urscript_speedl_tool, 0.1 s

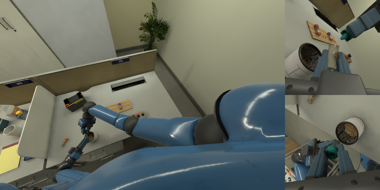R -416 741 187, -38 81 -45, 55 59 59, 26. L -422 798 141, 39 10 92, 72 -66 -23, 22. Base. Camera 922, 0 83 56, 100 0 0

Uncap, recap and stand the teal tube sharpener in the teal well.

speedl(in_tool([0.000, 0.000, 0.000, 0.00, 0.00, 0.00]), a=5) # right
rq_move(207) # right
speedl(in_tool([0.029, -0.028, -0.002, -0.06, -0.02, 1.74]), a=5) # left
rq_move(217) # left
set_base([0.000, 0.000, 0.00])
